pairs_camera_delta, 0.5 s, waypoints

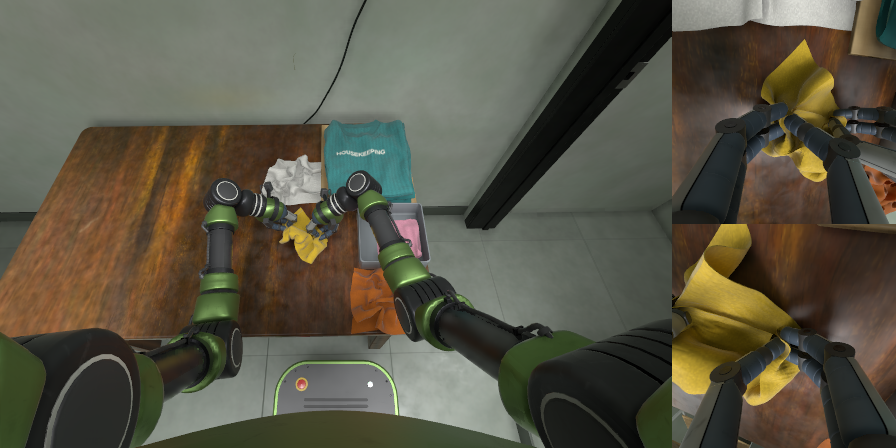R -52 30 950, -26 52 82, 93 -10 36, 0, tips 0 -7 145, 12 5 147, -12 4 147. L -151 0 927, 24 32 92, 97 -11 -21, 0, tips 0 9 146, 12 -5 148, -12 -5 147. Base. Head 0 60. Camera 859, 0 -50 -87

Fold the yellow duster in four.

R: position x=+0 y=+3 z=+3 rotation rx=-0.1 ry=+0.1 rz=+0.0 thumb thumb_x=+0 thumb_y=+13 thumb_z=-6 index index_x=+0 index_y=-10 index_z=-4 middle middle_x=+0 middle_y=-13 middle_z=-5 | L: position x=-22 y=-8 z=-2 rotation rx=-0.1 ry=-2.5 rz=-0.7 thumb thumb_x=+0 thumb_y=-7 thumb_z=-3 index index_x=+0 index_y=+7 index_z=-3 middle middle_x=+0 middle_y=+6 middle_z=-2 | base forward=+0 left=+0 turn_left=+0.0 | head pan=+0.2 tilt=+0.0
